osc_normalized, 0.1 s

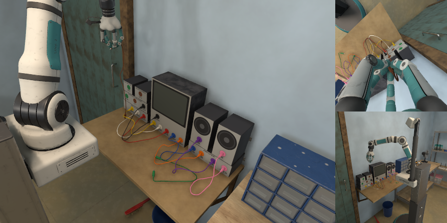R 544 340 504, 13 9 -99, 99 -1 13, 15, tips 0 -16 143, 9 -4 146, 8 11 145, -11 13 145, -13 -5 146. Base. Camera -96 -623 853, 63 55 -55, 69 -72 7

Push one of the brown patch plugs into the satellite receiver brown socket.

[0.040, -0.015, 0.013, 0.004, -0.003, 0.011, 0.99, 0.000, 0.000, 0.000, 0.000, 0.000, 0.000, 0.000, 0.000, 0.000, 0.000, 0.000, 0.000, 0.000, 0.000, 0.000, 0.000, 0.000, 0.000]
